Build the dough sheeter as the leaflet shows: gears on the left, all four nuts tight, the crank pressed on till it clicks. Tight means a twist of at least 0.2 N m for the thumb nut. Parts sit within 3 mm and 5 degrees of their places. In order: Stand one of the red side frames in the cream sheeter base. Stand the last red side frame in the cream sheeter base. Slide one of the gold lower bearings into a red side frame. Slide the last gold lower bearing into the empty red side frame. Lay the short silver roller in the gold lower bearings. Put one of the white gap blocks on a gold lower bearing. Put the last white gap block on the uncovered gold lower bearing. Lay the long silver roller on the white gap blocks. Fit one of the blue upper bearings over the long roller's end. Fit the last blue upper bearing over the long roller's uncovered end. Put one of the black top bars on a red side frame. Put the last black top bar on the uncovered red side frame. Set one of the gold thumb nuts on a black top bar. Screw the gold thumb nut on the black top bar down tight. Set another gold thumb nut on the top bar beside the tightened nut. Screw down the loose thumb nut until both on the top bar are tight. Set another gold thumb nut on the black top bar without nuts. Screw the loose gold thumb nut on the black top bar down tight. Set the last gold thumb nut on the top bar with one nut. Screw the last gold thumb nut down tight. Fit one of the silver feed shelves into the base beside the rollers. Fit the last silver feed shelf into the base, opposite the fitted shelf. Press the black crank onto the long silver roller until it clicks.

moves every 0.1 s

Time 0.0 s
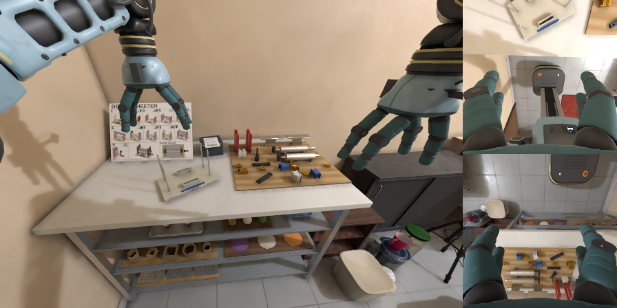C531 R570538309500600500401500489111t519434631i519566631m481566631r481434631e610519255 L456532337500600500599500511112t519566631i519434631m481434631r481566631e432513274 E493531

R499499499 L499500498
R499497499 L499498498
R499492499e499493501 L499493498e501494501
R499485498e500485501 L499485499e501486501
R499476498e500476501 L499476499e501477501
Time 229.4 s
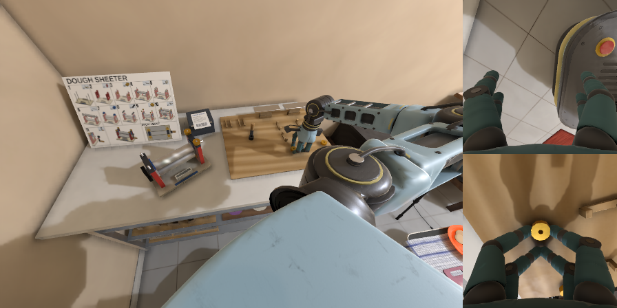C552 R575633361500600500510500600019t519483630i519519630m481506630r481496630e603549296 L440746187500600500572500570112t519566631i519434631m481434631r481566631e445617170 E456552

Rt500521490r500531477
hold
hold
R489490496500498500500
R476481493500496500500
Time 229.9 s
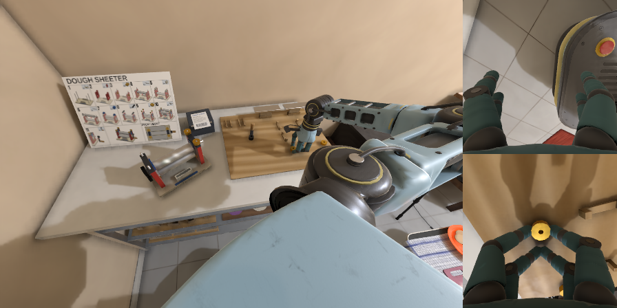C552 R574633361500600500510500600019t519484630i519519630m481506630r481496630e603549296 L440746187500600500572500570112t519566631i519434631m481434631r481566631e445617170 E456552

R457476488500493500500
R443475483500490500500e497501508
R434477481500487500500e495503514
R430478480500486500500e492505521
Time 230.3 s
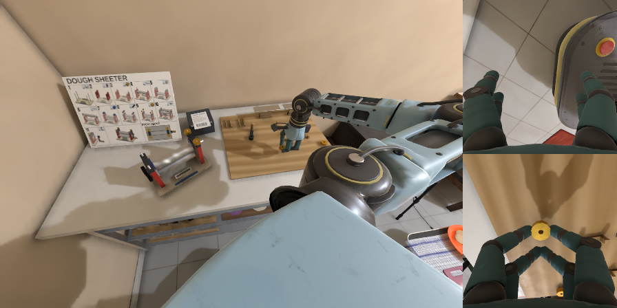C552 R559626357501600500500500600019t519484630i519519630m481506630r481496630e602548298 L440746187500600500572500570112t519566631i519434631m481434631r481566631e445617170 E456552

R429478479500485500500e488504528
R428478479500485500500e484505533
R428478479499484501500
R428478479499484501500
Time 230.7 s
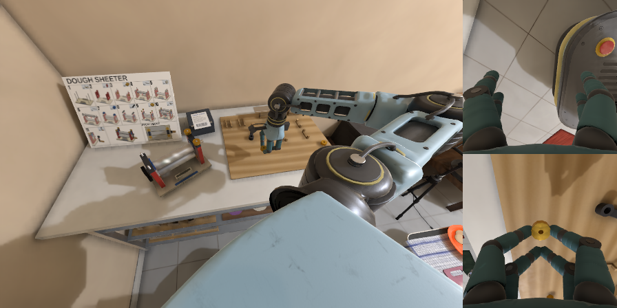C552 R537619351501600501484499599019t519484630i519519630m481506630r481496630e598550307 L440746187500600500572500570112t519566631i519434631m481434631r481566631e445617170 E456552

R428479478499485501500
R428479478500485501500
R428479478500485501500
R428478479500485501500
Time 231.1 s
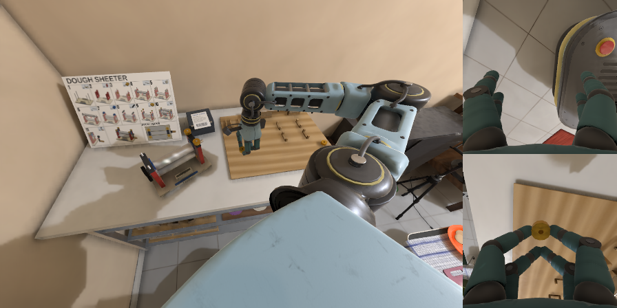C552 R512611344501600501466500594019t519484629i519519630m481506630r481496630e587552322 L440746187500600500572500570112t519566631i519434631m481434631r481566631e445616170 E456552

R429478479500485501500
R429478479500485500500e437500542
R429478478500484500500e432498537
R429478478500484501500e429495530
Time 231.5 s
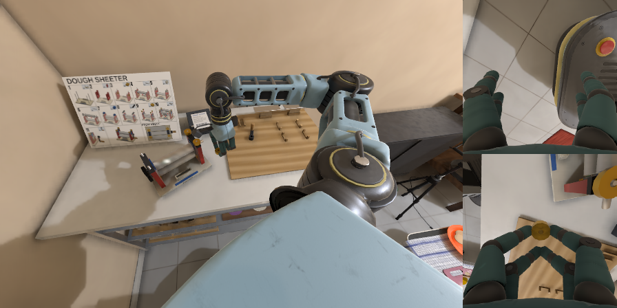C552 R492606338501600501453500588019t519484629i519519630m481506630r481496630e568553336 L440746186500600500572500570112t519566631i519434631m481434631r481566631e445617170 E456552

R429478478500485501500e428494522
R429478478500485501500e425491516
R429478478500485501500
R429478478500485501500
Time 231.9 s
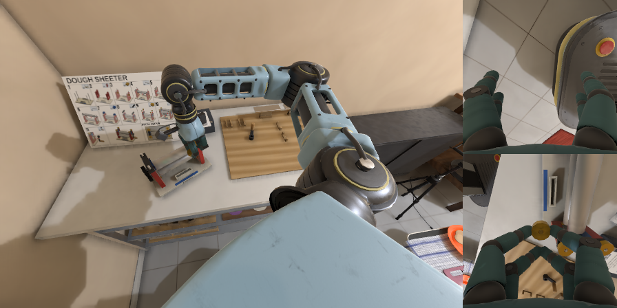C552 R467598331501600501437500578019t519484629i519519630m481506630r481496630e545550342 L440746187500600500572500570112t519566631i519434631m481434631r481566631e446616170 E456552

R430478479500485501500
R432480480500485501500
R439485482500487501500
R448492484500490501500
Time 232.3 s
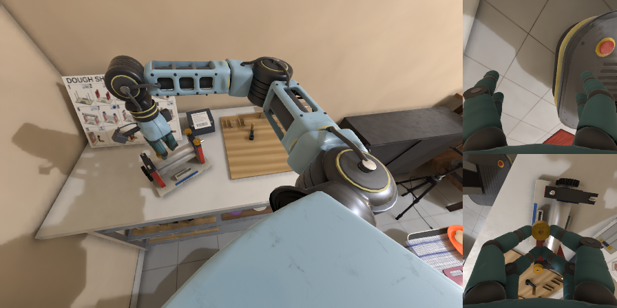C552 R447592325502600500426501567019t519484629i519519630m481506630r481496630e522547341 L440746187500600500572500570112t519566631i519434631m481434631r481566631e446616170 E456552

R463503489500494502500
R477512493
R490513497t500520491i500465480
R497509500
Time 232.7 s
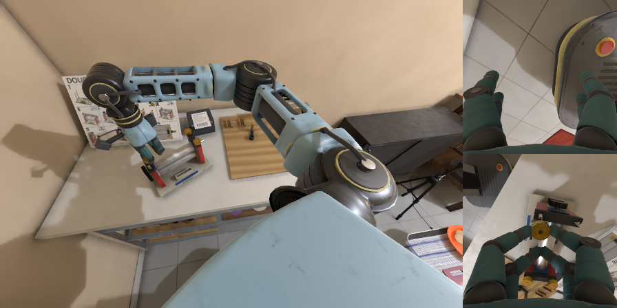C552 R439595323501600500424500564019t519484629i519519630m481506630r481496630e513548338 L440746187500600500572500570112t519566631i519434631m481434631r481566631e446616170 E456552

hold
hold
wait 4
R502500500
hold
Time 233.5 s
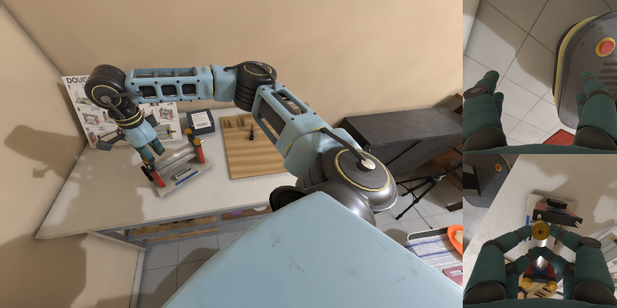C552 R439596323500600500424500565019t519484629i519519630m481506630r481496630e513548338 L440746187500600500572500570112t519566631i519434631m481434631r481566631e446616170 E456552

hold
R502499499
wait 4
R499501498500499500500
R498502496
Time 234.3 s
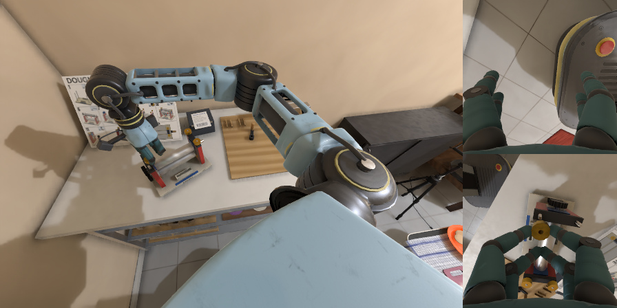C552 R439596323500600500424500564019t519484629i519519630m481506630r481496630e513548338 L440746187500600500572500570112t519566631i519434631m481434631r481566631e446616170 E456552

R497503495
R497503494
R497503494
R498504495
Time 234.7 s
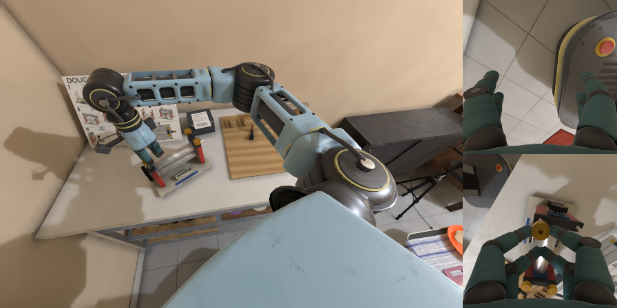C552 R438597322500600500423500564019t519484629i519519630m481506630r481496630e512549338 L440746187500600500572500570112t519566631i519434631m481434631r481566631e446616170 E456552

R499505497
R500505498
R501506499
R501506499
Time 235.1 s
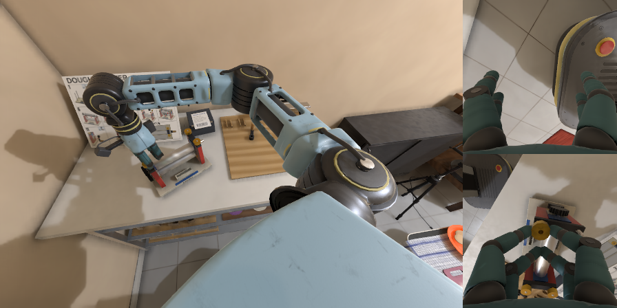C552 R437599321500600500423500564019t519484629i519519630m481506630r481496630e511550337 L440746187500600500572500570112t519566631i519434631m481434631r481566631e446616170 E456552

R501506500
R501505500
R501505500
R501505500t500519492i501465480m500469478
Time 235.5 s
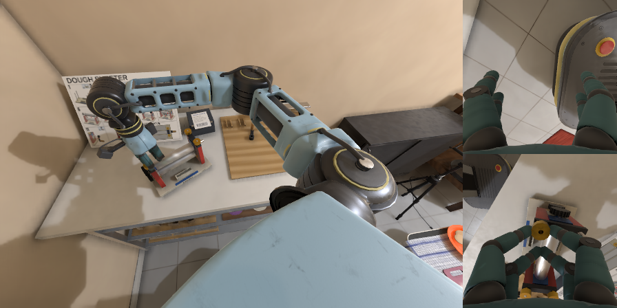C552 R437600321500600500423500564019t519484629i519519630m481506630r481496630e512550337 L440746187500600500572500570112t519566631i519434631m481434631r481566631e446616170 E456552

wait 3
Rt500511496i500479491m500481490r500519489
Rt500501499i500498499m500498499r500502499
Rt500498500i500502500m500502500r500498500
Rt500497500i500504500m500504500r500496500
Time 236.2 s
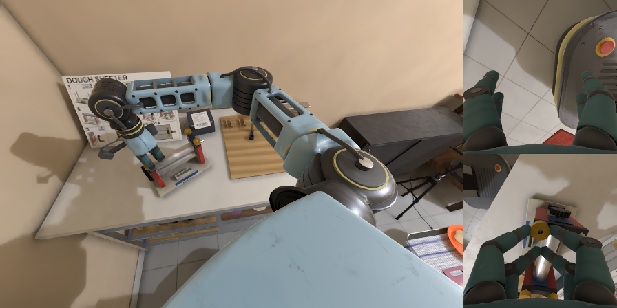C552 R437601321500600500423500564023t519481630i519520630m481508631r481494631e512551337 L440746187500600500572500570112t519566631i519434631m481434631r481566631e446616170 E456552

Rt500492500i500508500m500512500r500488500
Rt500491501i500509500m500515500r500483500
Rt500496501i500504501
Rt500501500i500498500r500491500
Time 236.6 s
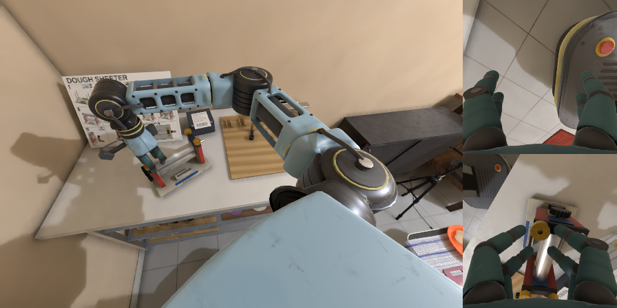C552 R437602321500600500423500564039t519473631i519528631m481521631r481480631e512551337 L440746187500600500572500570112t519566631i519434631m481434631r481566631e446616170 E456552

R504498502t500503500i500496500
R509495509
R513493517m500498500r500502500
R515494525t500508498i500488497m500486497r500514496
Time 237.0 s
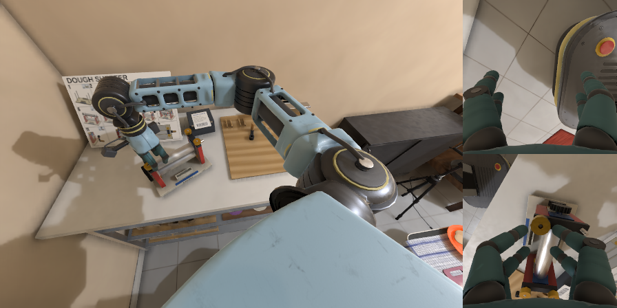C552 R439601323500600500423500564032t519476631i519525631m481523631r481477631e514551338 L440746187500600500572500570112t519566631i519434631m481434631r481566631e446616170 E456552

R496496505t500502500i500497500m500497500r500504500
R456498459t500510497i500485495m500486495r500514495
R437499426t500498502i500503502m500506502r500494502
R453499425t500497501
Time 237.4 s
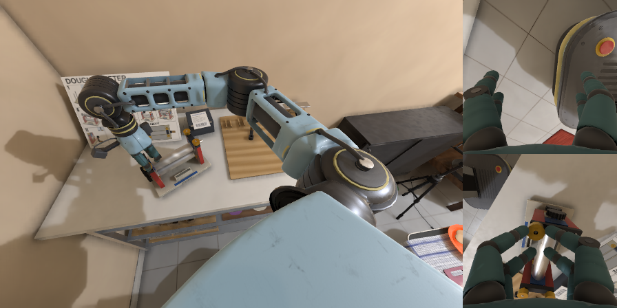C552 R431600317500600500423500564019t519480630i519515628m481513628r481486629e504550334 L439745186500600500572500570112t519566631i519434631m481434631r481566631e445616169 E456552

R496501467t500498501
R548502534m500504501r500497501
R570499575
R552499575i500501500
